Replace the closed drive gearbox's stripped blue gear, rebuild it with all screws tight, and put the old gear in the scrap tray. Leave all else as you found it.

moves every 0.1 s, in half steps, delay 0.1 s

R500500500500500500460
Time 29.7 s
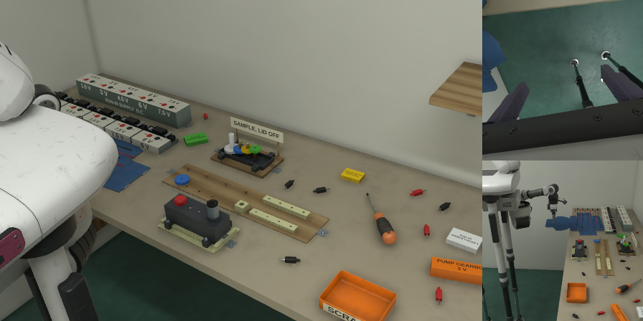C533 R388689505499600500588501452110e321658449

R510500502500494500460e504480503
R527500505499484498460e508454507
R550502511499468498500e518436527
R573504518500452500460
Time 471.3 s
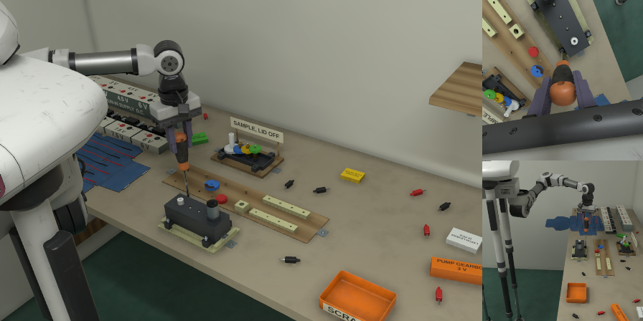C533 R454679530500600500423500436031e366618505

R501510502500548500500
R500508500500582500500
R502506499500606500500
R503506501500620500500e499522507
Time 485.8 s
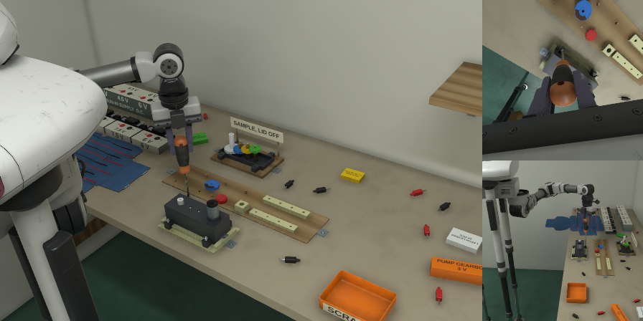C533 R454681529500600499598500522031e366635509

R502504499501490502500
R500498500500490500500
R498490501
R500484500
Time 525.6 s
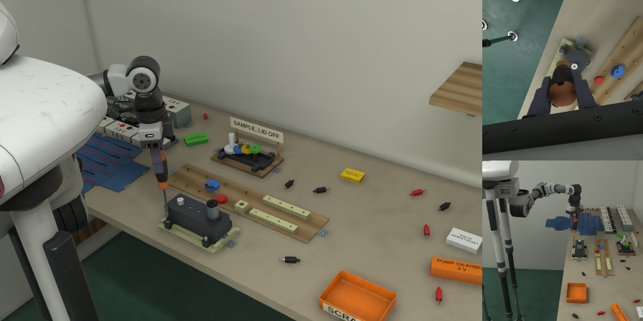C533 R442681513500600500497500600031e353637501

R501508502500518500500e498486496
Re502494499
hold
hold
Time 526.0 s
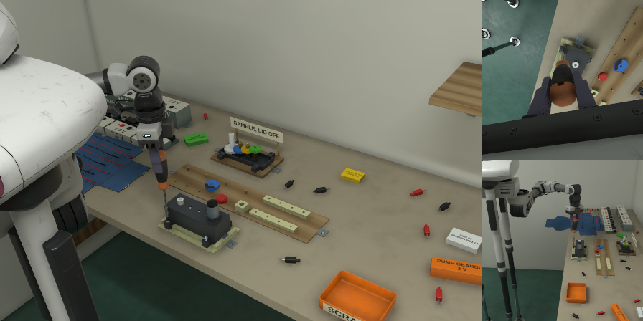C533 R442681513500600499506501600031e353634500

R500508500503496501500
R500504500503490501500
R500498500500490500500
R498490501
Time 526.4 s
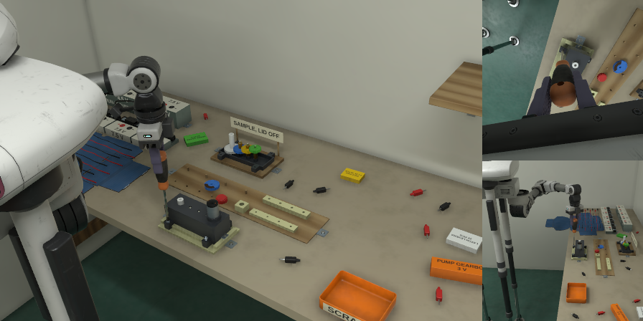C533 R442681513500600500503500600031e353633500

R498484501
R500482500502498499500
R506482495501488502500
R513484489501470502500
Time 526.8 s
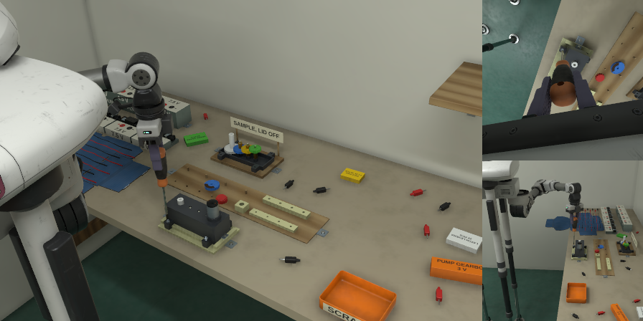C533 R442678513500600500500500600031e353632500

R521486483500438500500
R525490479500410500500
R532494473498398501500
R536498469498394501500
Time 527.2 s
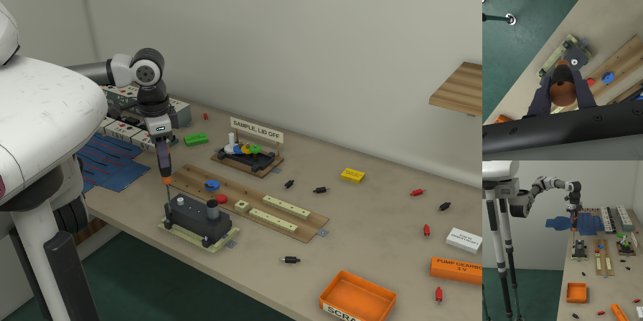C533 R447675509499600500452499588031e358621500

R540500467500392500500e535468512
R540500467500392500500e536486518
R540500472500392500500e539504525
R541500474498392501500e543498524
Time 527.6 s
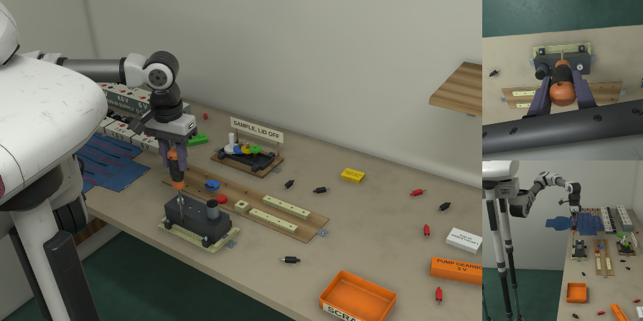C533 R454675503500600500407500538031e363616503

R539500474498394501500e542500522
R535500476500394500500e539506521
R529500482500400500500e532504516
R522498485498414501500e527484505
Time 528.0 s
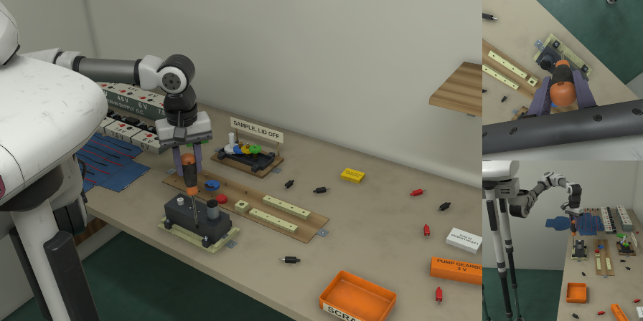C533 R463675498500600500407500462031e372617507

R513498489498440501500e517480498
R506500495500464500500
R502500499500484500500
R500500500
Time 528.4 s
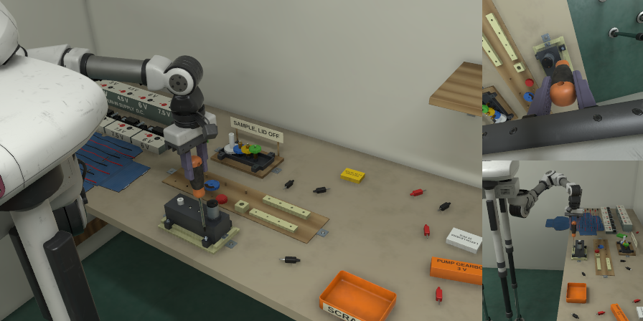C533 R466675496500600500434500425031e375614508

hold
hold
R499508498500506500500
R498516496500510500500
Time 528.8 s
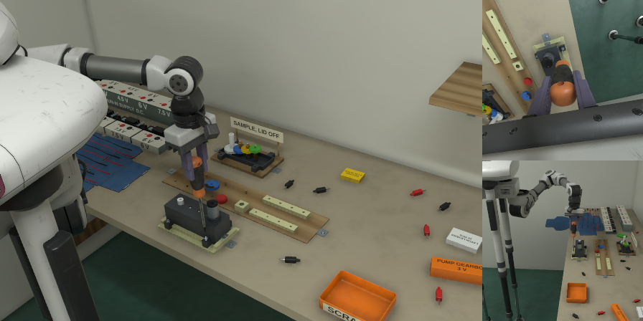C533 R466676495500600500435500424031e375614508

R500518496500510500500
R499516498503508501500
R500516500500506500500
R500514500500512500500
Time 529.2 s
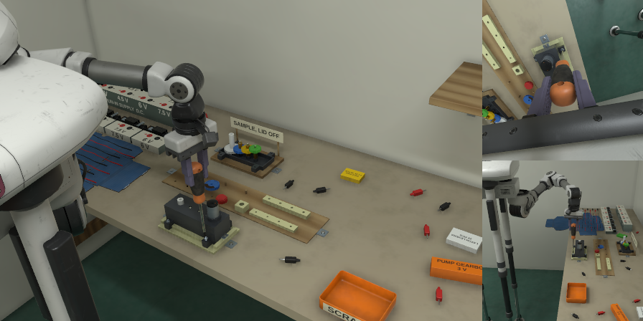C533 R466679495500600500431500428031e376615509

R501508502500542500500
R502506504500578500500
R504508503500606500500
R504508503502618499500e509552518
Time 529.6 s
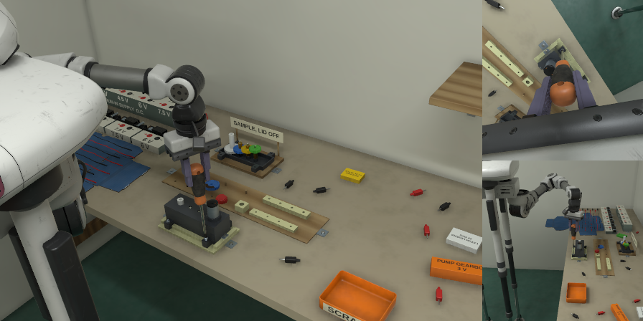C533 R466680495500600500405500470031e377621511

R504508500502622499500
R505510502502624499500
R504510500501626497500
R504510500499624498500
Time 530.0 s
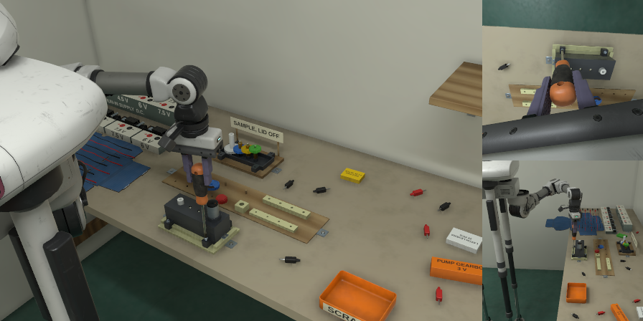C533 R467680495500600500411500545031e378628514

R504510498501624497500
R503510496501624497500
R503510496501624497500e501510502
R502510495501626497500e503508501
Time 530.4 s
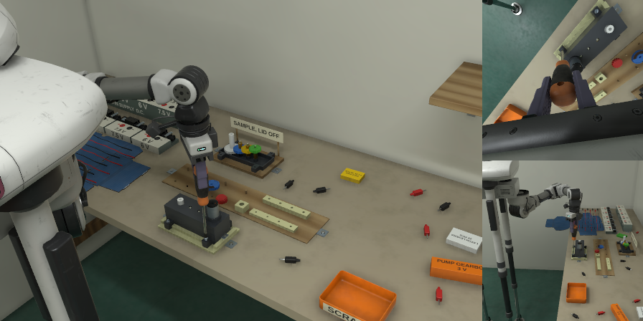C533 R468680494500600500479500598031e380636516

R500508496501626497500e500508500
R500508496499624498500e496504500
R498508496499624498500e494512501
R496508497499624498500e492498497
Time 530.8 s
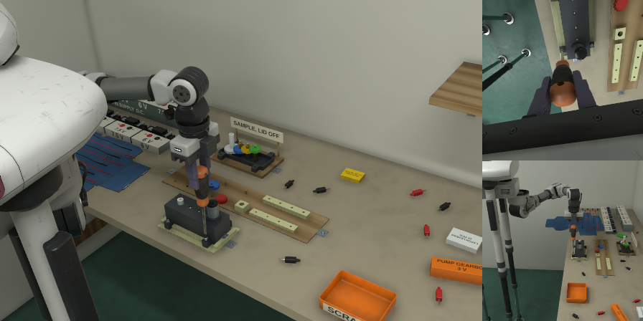C533 R467680493500600500572500569031e381636516

R496508497499624498500e490502498
R495508498499624498500e495508498
R496508500499626498500e492502497
R496508500497626499500e493510499
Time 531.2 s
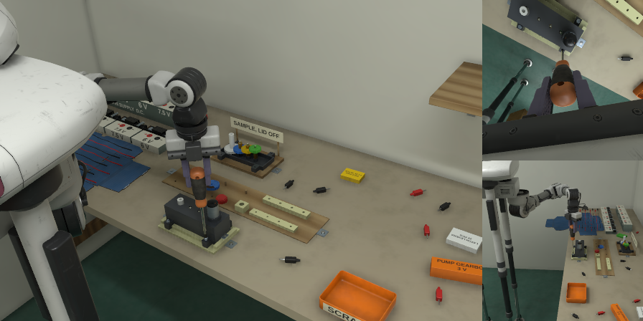C533 R467680493500600501600500498031e380636516

R496508502500624500500e490500498
R496508502500624500500e493504499
R495508504500624500500e498518501
R497506504500608500500e500530504
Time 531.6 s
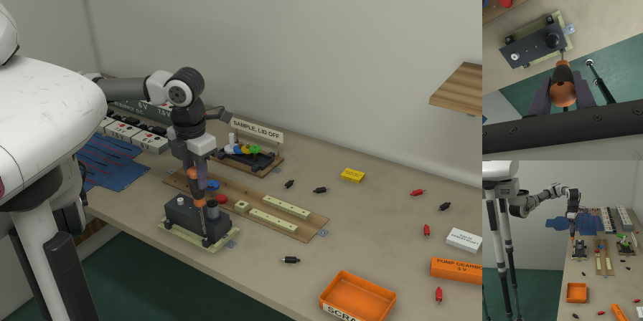C533 R466680493500600500552500414031e378637515

R498494501498526501500
R501482497498436501500
R503484496499388503500
R503496496501378502500
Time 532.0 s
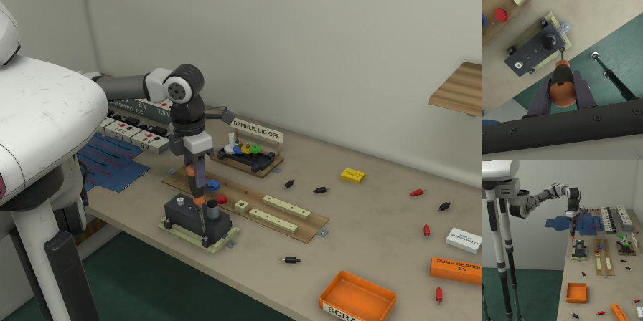C533 R466678493500600500562500421031e378636515

R505504497500376500500
R506504499500376500500
R504502500498378501500e500466491
R504504500500388500500
